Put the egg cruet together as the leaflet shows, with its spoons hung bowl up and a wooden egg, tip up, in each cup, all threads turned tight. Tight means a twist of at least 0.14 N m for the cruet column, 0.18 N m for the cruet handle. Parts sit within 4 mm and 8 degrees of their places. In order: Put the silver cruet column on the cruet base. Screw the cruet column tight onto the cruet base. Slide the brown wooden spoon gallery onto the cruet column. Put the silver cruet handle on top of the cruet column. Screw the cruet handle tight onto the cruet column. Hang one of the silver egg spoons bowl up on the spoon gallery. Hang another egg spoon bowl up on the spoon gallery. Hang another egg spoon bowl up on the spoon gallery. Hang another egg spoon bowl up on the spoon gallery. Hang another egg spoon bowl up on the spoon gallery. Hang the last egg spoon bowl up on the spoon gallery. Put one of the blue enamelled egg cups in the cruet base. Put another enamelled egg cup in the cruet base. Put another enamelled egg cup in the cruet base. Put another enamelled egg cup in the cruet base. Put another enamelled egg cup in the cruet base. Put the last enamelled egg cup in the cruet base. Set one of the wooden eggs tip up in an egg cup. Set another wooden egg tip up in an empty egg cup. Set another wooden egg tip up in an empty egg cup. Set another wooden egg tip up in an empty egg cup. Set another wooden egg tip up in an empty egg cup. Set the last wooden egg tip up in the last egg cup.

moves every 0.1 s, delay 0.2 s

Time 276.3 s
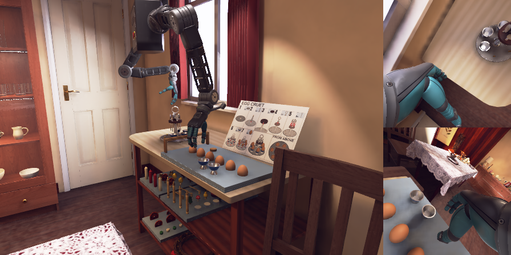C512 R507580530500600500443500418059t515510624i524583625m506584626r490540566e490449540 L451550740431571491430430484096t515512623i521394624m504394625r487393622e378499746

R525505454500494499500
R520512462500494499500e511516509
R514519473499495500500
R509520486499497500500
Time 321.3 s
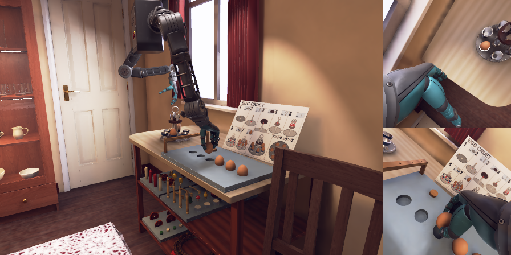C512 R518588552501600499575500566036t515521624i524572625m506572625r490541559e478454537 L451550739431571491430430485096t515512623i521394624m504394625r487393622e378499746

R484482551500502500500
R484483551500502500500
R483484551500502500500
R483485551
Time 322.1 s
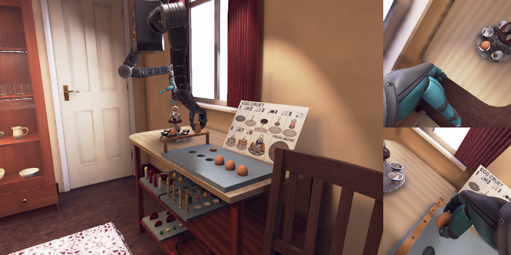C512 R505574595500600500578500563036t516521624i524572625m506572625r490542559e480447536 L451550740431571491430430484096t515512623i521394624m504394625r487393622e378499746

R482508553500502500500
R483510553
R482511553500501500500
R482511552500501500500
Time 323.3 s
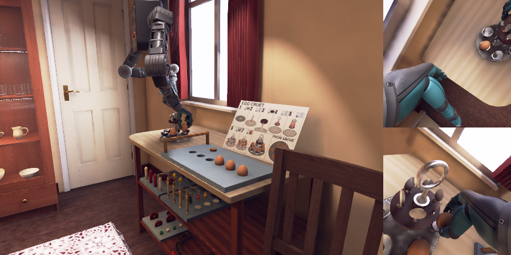C512 R487587655501600500582499558036t516521624i524572625m506572625r490542559e458495560 L451550740430571491430430484096t515512623i521394624m504394625r487393622e378499746

hold
hold
R501501500i500497500m500498499
R501504500t501505499i500498500
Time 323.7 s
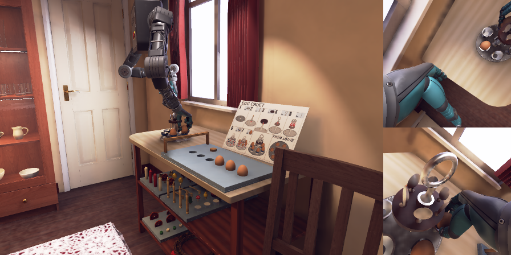C512 R487590656500600500582500558036t515521625i524572625m506571625r490542559e457496562 L451550740431571491430430484096t515512623i521394624m504394625r487393622e378499746

R501507500r500499501
R500508499
R500507500
R500505500
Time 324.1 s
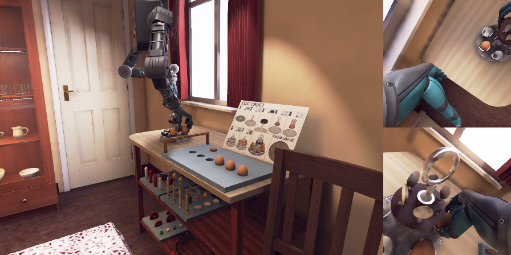C512 R487591655500600500582500558036t515521625i524572625m506571625r490542559e457497562 L451550740431571491430430484096t515512623i521394624m504394625r487393622e378499746

hold
R500501500
hold
hold
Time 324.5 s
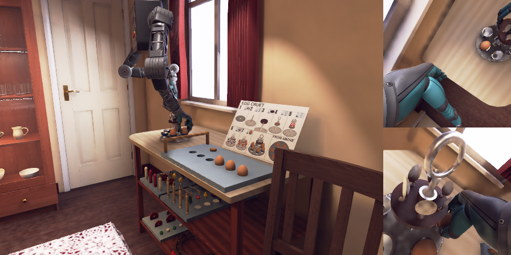C512 R487593655500600500582499558036t515521625i524572625m506571625r490541560e457498563 L451550740431571491430430484096t515512623i521394624m504394625r487393622e378499746

R500500500500502500500t501503500m500499500
R500500500500503500500t500501500i500499500
R500500500t500499500i500501500m500501500
Rt500497500i500504500m500503500
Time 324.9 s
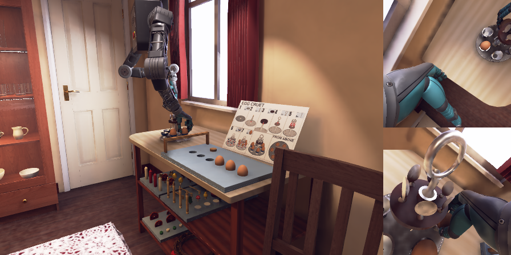C512 R487593655500600500583499556037t515520625i524572625m506571625r490541560e457498564 L451550740431571491430430485096t515512623i521394624m504394625r487393622e378499746

Rt500495500i500506500m500506500
Rt500492500i500508500m500508500r500499503
Rt500495500r500499504
Rr500500504
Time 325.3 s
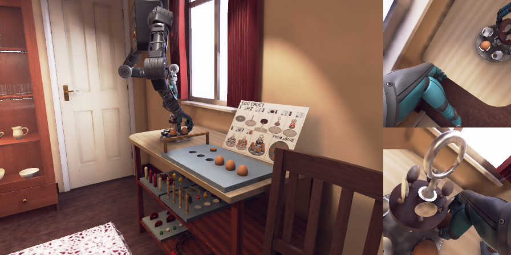C512 R487593655500600500583499555045t515516625i524577625m506576625r490541560e456498564 L451550740431571491430430484096t515512623i521394624m504394625r487393622e378499746

Rr500500503
R500497500t500499500m500501501
R500490500
R501482497m500501500r500500501
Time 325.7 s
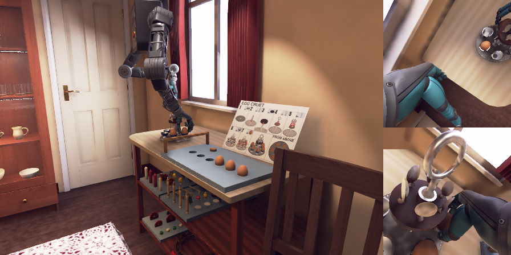C512 R487593655500600500583499555054t515512625i524581625m506581625r490540565e456498564 L451550740431571491430430484096t515512623i521394624m504394625r487393622e378499746

R503473492
R507471482
R512479468500499500500
R516488456500498500500
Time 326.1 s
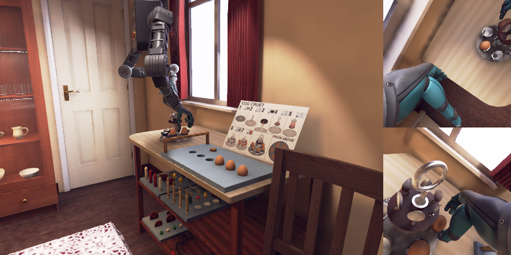C512 R488585653501600500583499555055t515512625i524582625m506582625r490540566e458495560 L451550740431571491430430484096t515512623i521394624m504394625r487393622e378499746

R519494449500498500500
R520496447500498500500e517459473
R520497446e516458477
R520497445500498501500e516458481
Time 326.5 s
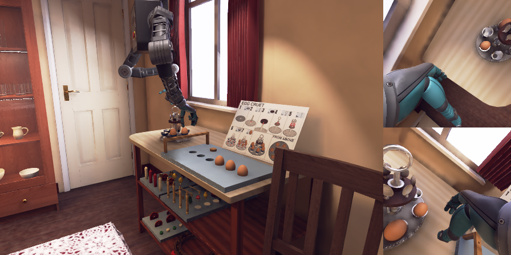C512 R494580635501600500582499557055t515512625i524582625m506582625r490540566e464481548 L451550740431571491430430485096t515512623i521394624m504394625r487393622e378499746

R520498445e517459484
R520498445500498500500
R520499445
R520501445499498500500
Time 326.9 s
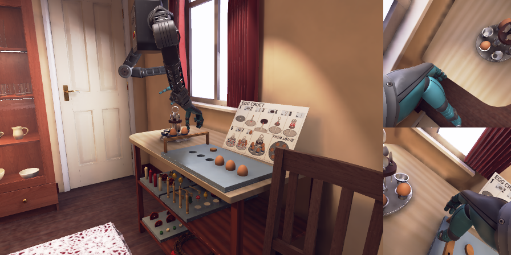C512 R502578612500600501580500559055t515512625i524582625m506582625r490540566e471463539 L451550740431571491430430485096t515512623i521394624m504394625r487393622e378499746

R520503446500498500500
R520504446500498500500
R519505446500498500500
R520505446
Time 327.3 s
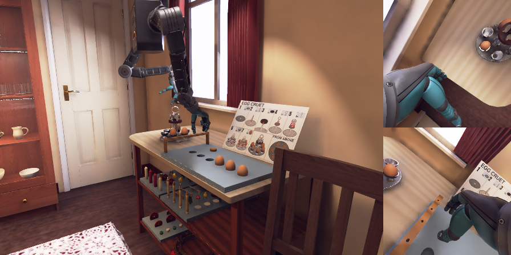C512 R510579589500600500578500562055t515512625i524582625m506582625r490540566e477451536 L451550740431571491430430485096t515512623i521394624m504394625r487393622e378499746

R520505446500499500500
R520505446500498500500
R520505446
R520505446500498500500
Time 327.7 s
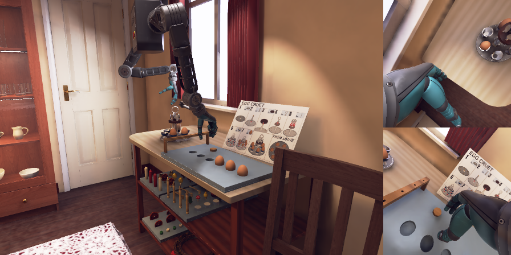C512 R517581569500600500577500564055t515512625i524582625m506582625r490540566e480447536 L451550740431571491430430485096t515512623i521394624m504394625r487393622e378499746

R519506447500498501500
R518508449500498501500
R516513455
R511516466500499500500
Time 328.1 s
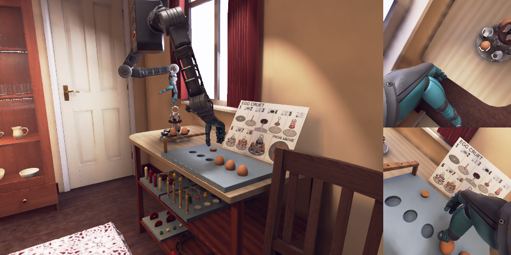C512 R526583543500600500575500566055t515512625i524582625m506582625r490540566e480451537 L451550740431571491430430485096t515512623i521394624m504394625r487393622e378499746

R506517481
R503513492
hold
R501501499
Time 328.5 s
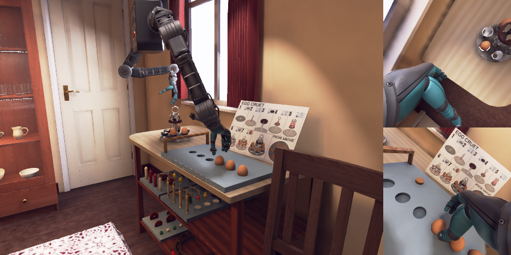C512 R529588531500600501574500567055t515512625i524582625m506582625r490540566e479464541 L451550740431571491430430484096t515512623i521394624m504394625r487393622e378499746

hold
hold
hold
R500504499
R501509499
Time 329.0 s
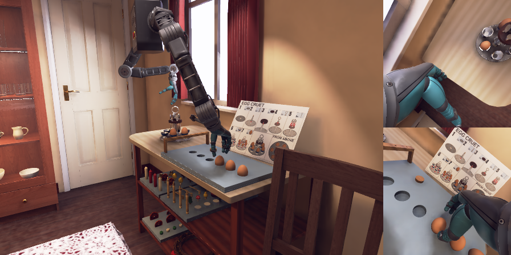C512 R530590530500600500574500567055t515512625i524582625m506582625r490540566e479467542 L451550740431571491430430484096t515512623i521394624m504394625r487393622e378499746

R500517500
R500522501t500506500i499494500m500494500
R500520501t500512500i499488500m500488500
R501513501t500512500i500489500m500488500
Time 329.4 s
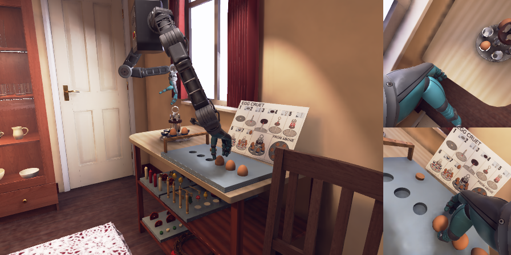C512 R530595530500600500574500567055t515512625i524581625m506582625r490540566e479471544 L451550740431571491430430484096t515512623i521394624m504394625r487393622e378499746

R501506500t500503499i500498500m500499500r500500499
Rt501504498i500499499m500500499r500500497
R499501500
Rt501506499i500495499m500497499r500500497
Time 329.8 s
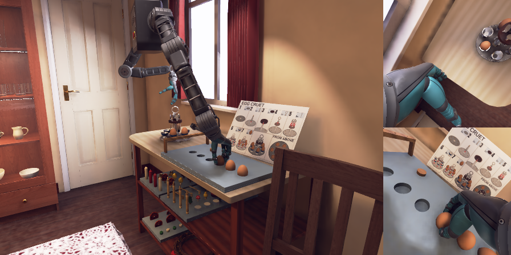C512 R530600530500600500574500567038t515520624i524573626m506573625r490540566e480479549 L451550740431571491430430485096t515512623i521394624m504394625r487393622e378499746

Rt500505500m500497500r500500497
Rr500500497
Ri499496500r500501498
Rr500501498
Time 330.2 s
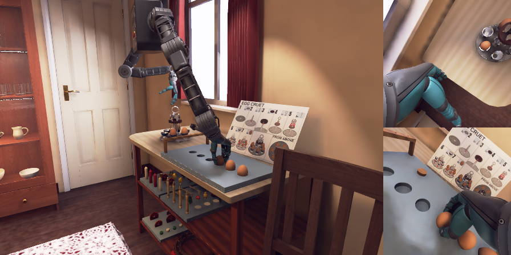C512 R530600530500600500574500567036t515521624i524572625m506571625r490540561e480480550 L451550740431571491430430484096t515512623i521394624m504394625r487393622e378499746

R500499500
R500493500
R500485501500499500500
R500474504500496500500
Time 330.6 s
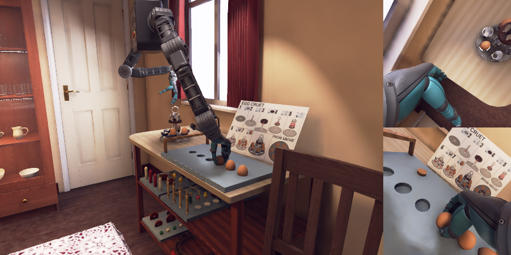C512 R530600530500600500574500567036t515521624i524572626m506571625r490541559e480479549 L451550740431571491430430484096t515512623i521394624m504394625r487393622e378499746

R500467511500493500500
R498469526500489500500
R496477542501486500500
R495484553501485501500
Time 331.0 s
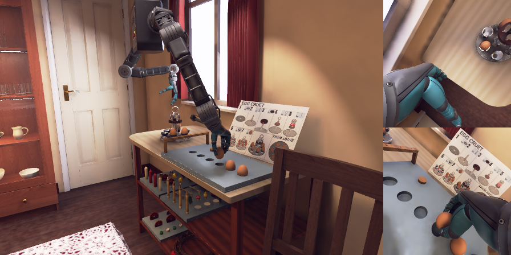C512 R530588533500600499569500572036t515521624i524572626m506571625r490541559e479466542 L451550740431571491430430485096t515512623i521394624m504394625r487393622e378499746

R495487557501485501500
R495488557501484500500
R494489558501484500500
R494489558500484500500
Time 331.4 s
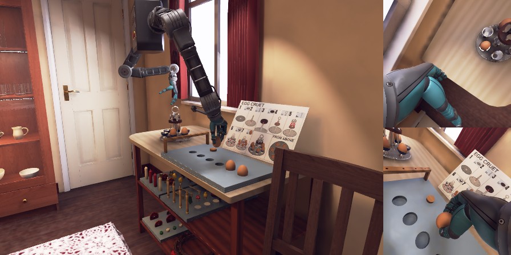C512 R528582552500600499555501584036t515521624i524572626m506571625r490541559e482453538 L451550740431571491430430484096t515512623i521394624m504394625r487393622e378499746

R495488558500484500500
R495488557501484500500
R495488557501484501500
R495489558501484501500
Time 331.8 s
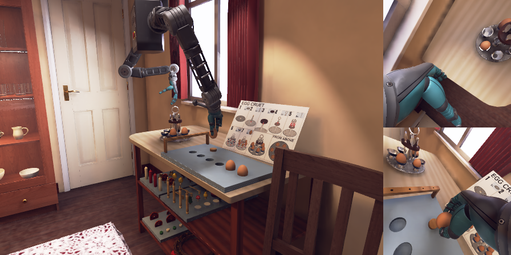C512 R526577580500600499531501595036t515521624i524572626m506571625r490541559e484450538 L451550740431571491430430484096t515512623i521394624m504394625r487393622e378499746

R494490558500484500500
R489493557500484500500
R485495555500484500500
R479499554500484500500
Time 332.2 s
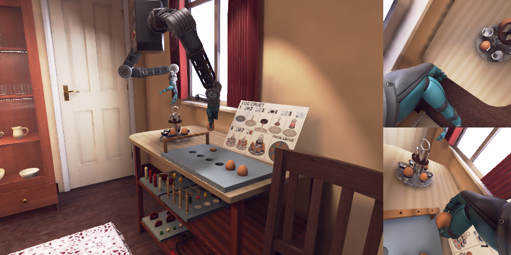C512 R524573604500600500508500600036t515521624i524572626m506571625r490541559e488453540 L451550740431571491430430484096t515512623i521394624m504394625r487393622e378499746

R475501552500484500500
R471503551500484501500
R471504551500484500500
R471504551500484500500
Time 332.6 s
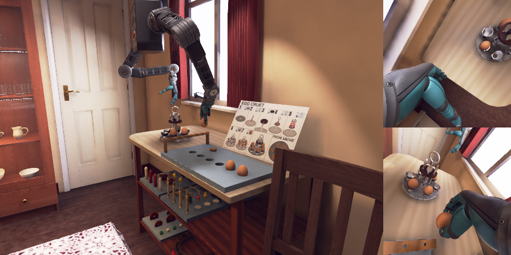C512 R516572626500600500485500599036t515521624i524572626m506571625r490541559e492462544 L451550740431571491430430484096t515512623i521394624m504394625r487393622e378499746

R470504551501484500500
R470504550501484500500
R470506550500484500500
R471509549500484500500e510533539
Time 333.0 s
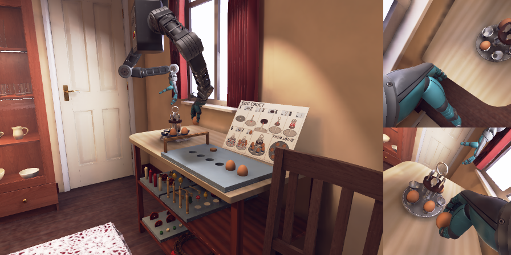C512 R506574645500600500466500594036t515521624i524572626m506571625r490541559e496475553 L451550740431571491430430484096t515512623i521394624m504394625r487393622e378499746

R472514547500485500500e509532542
R477523537500486500500e506529541
R483530527500488500500
R491527514500492500500
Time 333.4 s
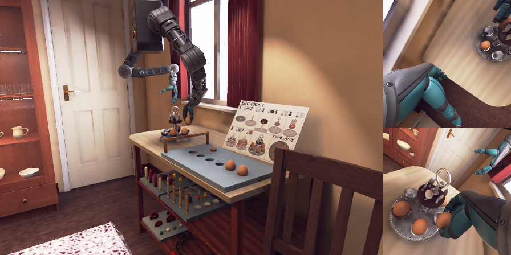C512 R492579668500600500443500582036t515521624i524572626m506571625r490541559e500489569 L451550740431571491430430484096t515512623i521394624m504394625r487393622e378499746

R496519506500496500500
R499510500
R500503500501499500500
hold
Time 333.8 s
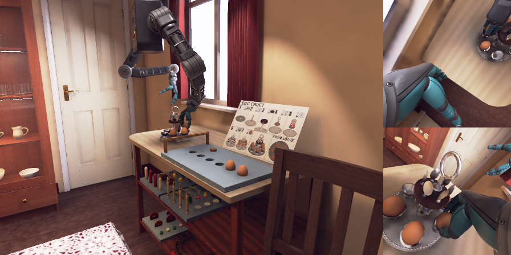C512 R489589674500600499435500576036t515521624i524572626m506571625r490541559e501496580 L451550740431571491430430484096t515512623i521394624m504394625r487393622e378499746

R500500500500500500500
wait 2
R501501501
R503503502
R503506503
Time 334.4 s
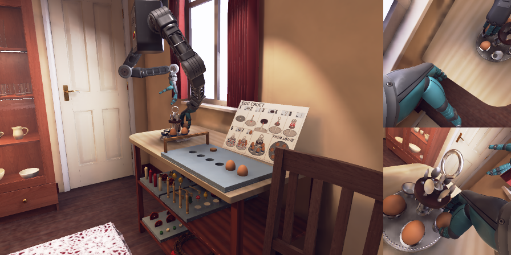C512 R489590674500600500435500576036t515521624i524572626m506571625r490541559e500497581 L451550740431571491430430484096t515512623i521394624m504394625r487393622e378499746

R501508501
R499507500
R500506500
hold
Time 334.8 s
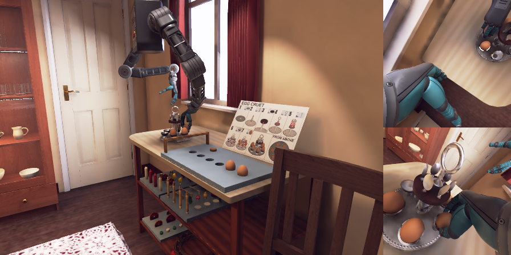C512 R490592675500600500435500576036t515521624i524572626m506571625r490541559e500498583 L451550740431571491430430484096t515512623i521394624m504394625r487393622e378499746

hold
hold
R500501500500502500500t501504499
R500501500500503500500t500501500i500499500m500499500
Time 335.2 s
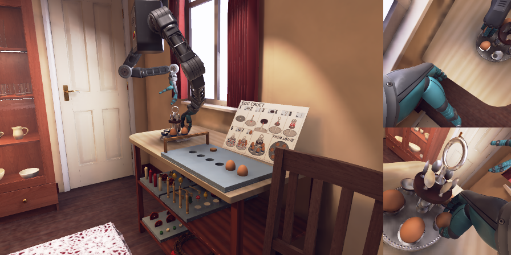C512 R490593675500600500435500576036t515521624i524572626m506571625r490541559e500498583 L451550740431571491430430484096t515512623i521394624m504394625r487393622e378499746

Rt500499500i500501500m500501500
Rt500497500i500504500m500504500
Rt500495500i500505500m500506500
Rt500492500i500509500m500509500r500499503
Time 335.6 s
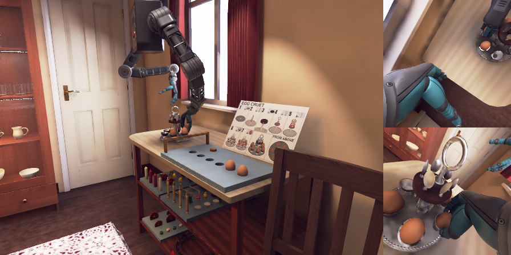C512 R490593675500600500437500577037t515520624i524572626m506571625r490541559e500498583 L451550740431571491430430484096t515512623i521394624m504394625r487393622e378499746

Rt500494500i500506500r500499505
Rt500497500r500499505
R500498500r500500504
R500493500
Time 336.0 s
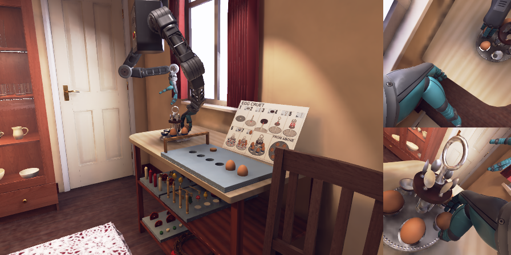C512 R490594675500600500437500577051t515514624i524580626m506579625r490540561e500498583 L451550740431571491430430484096t515512623i521394624m504394625r487393622e378499746

R500486500
R500473500500496500500
R501461500500492500500
R502452500500488500500
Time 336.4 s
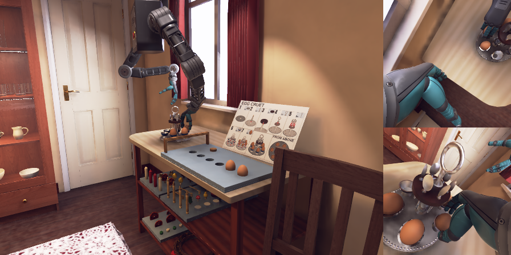C512 R490592675500600500437500577054t514512624i524581626m506582625r490540566e500497582 L451550740431571491430430484096t515512623i521394624m504394625r487393622e378499746

R502451498500486500500e519482495
R506461494500487500500
R513475487500489500500
R521490476499488501500
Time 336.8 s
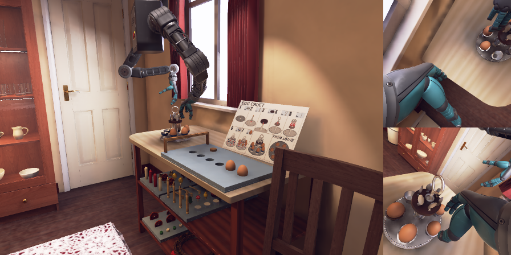C512 R490572674500600500425500567054t515512624i524582626m506582625r490540566e506491578 L451550740431571491430430485096t515512623i521394624m504394625r487393622e378499746

R529501465499486501500
R532506457500484501500
R528508452500483501500
R523508449500483500500
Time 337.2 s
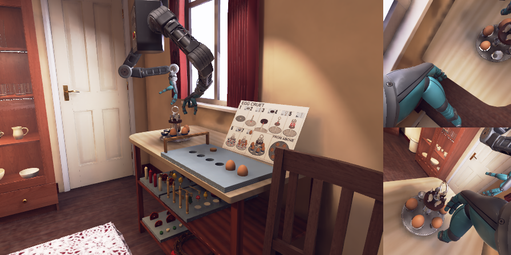C512 R498566665500600500415500552054t515512624i524582626m506582625r490540566e510485574 L451550740431571491430430484096t515512623i521394624m504394625r487393622e378499746

R519508447500483500500
R516508445500483500500
R515508445499483500500
R515508445499482500500
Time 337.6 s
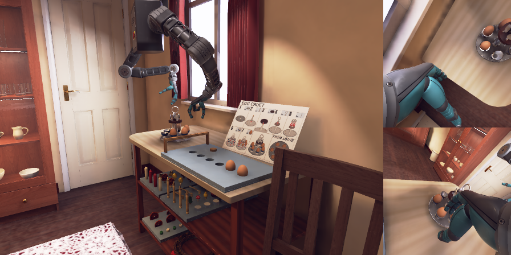C512 R508569644500600501405500530054t515512624i524582626m506582625r490540566e509478566 L451550740431571491430430485096t515512623i521394624m504394625r487393622e378499746

R515508446500482500500
R515507446500483500500
R515507445500483500500
R515507445499483500500
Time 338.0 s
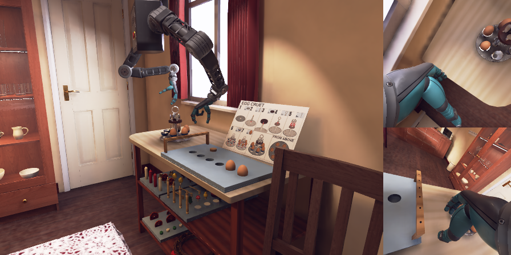C512 R513573621500600500400500505054t515512624i524582626m506582625r490540566e507472560 L451550740431571491430430484096t515512623i521394624m504394625r487393622e378499746

R515508445499483500500
R515508446500483500500
R515508445500483500500
R515507445500483500500
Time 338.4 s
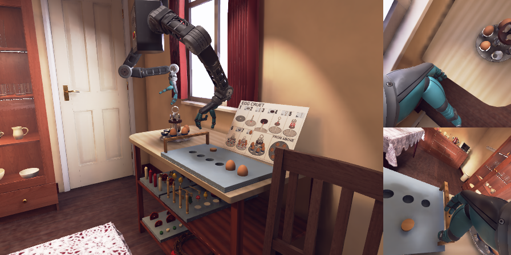C512 R519576597500600500402500480054t515512624i524582626m506582625r490540566e505468555 L451550740431571491430430484096t515512623i521394624m504394625r487393622e378499746

R515507445500483500500
R515507446500483500500
R515507446499483499500e499493496
R515508446500482499500
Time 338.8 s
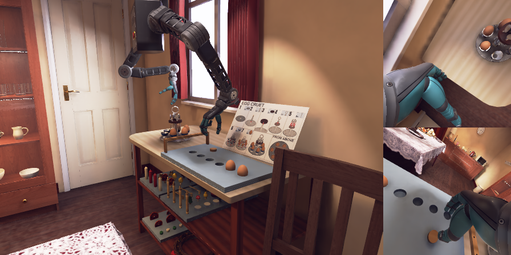C512 R524579577499600501408500460054t515512624i524582626m506582625r490540566e502464551 L451550740431571491430430484096t515512623i521394624m504394625r487393622e378499746

R515507445500482500500
R514507445500483500500
R515507445500483500500
R515508445500483500500
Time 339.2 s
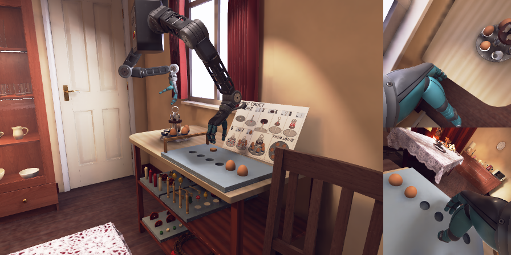C512 R531582551500600500424500436054t515512624i524582626m506582625r490540566e501462550 L451550740431571491430430484096t515512623i521394624m504394625r487393622e378499746

R515508447499483499500
R513508451500484499500
R511509458500487500500
R508510471500491500500
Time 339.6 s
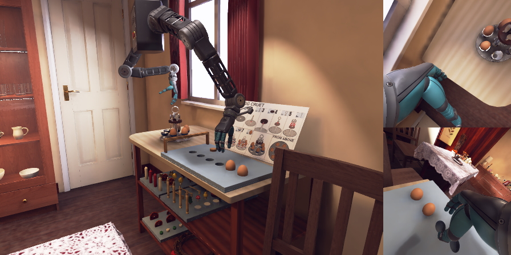C512 R536585528500600500441500419054t515512624i524582626m506582625r490540566e500463549 L451550740431571491430430484096t515512623i521394624m504394625r487393622e378499746

R505510485
R502507494
R501503498499500499500
hold
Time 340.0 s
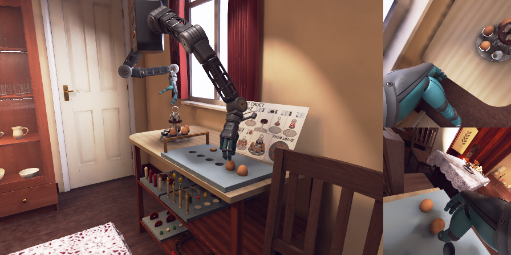C512 R539589515499600501453500412054t515512624i524582626m506582625r490540566e501468552 L451550740431571491430430484096t515512623i521394624m504394625r487393622e378499746

hold
R500504503
R499508504
R499517505
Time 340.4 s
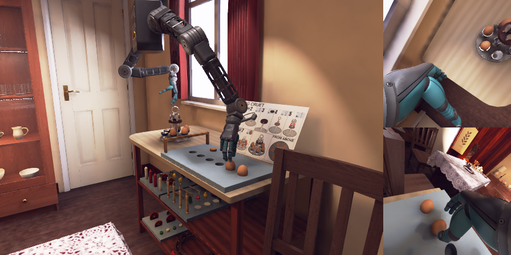C512 R539590514500600500453500412054t515512624i524582626m506582625r490540566e501469552 L451550740431571491430430484096t515512623i521394624m504394625r487393622e378499746

R499522502t500506500i500494500m500494500
R500520501t500512500i500488500m500488500
R500513500t500512500i500489500m500489500
R500506499t501504500i500498500m500499500
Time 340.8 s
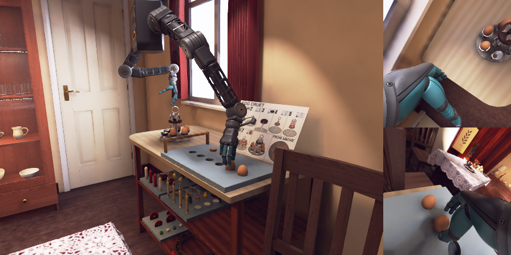C512 R539596516500600500453500412052t515513624i524580626m506580625r490540566e502475557 L451550740431571491430430484096t515512623i521394624m504394625r487393622e378499746

Rt501505499i500499499m500500499r500500497
Rt501507499i499496499m500498499
Rr500500497
Rt500505499m500497500r500500497
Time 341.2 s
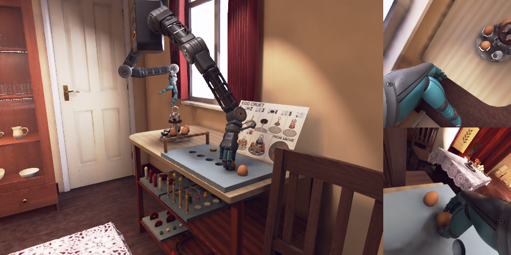C512 R539600516500600500453500412037t515521624i524573626m506573625r490540565e502479560 L451550740431571491430430484096t515512623i521394624m504394625r487393622e378499746

hold
Rr500501498
Rr500501498
R500499501
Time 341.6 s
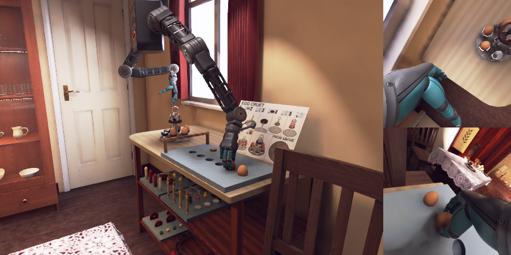C512 R539600516500600500453500412036t515522624i524573626m506572625r490540561e502479560 L451550740431571491430430484096t515512623i521394624m504394625r487393622e378499746

R500494501
R499487501
R496477504
R491471511
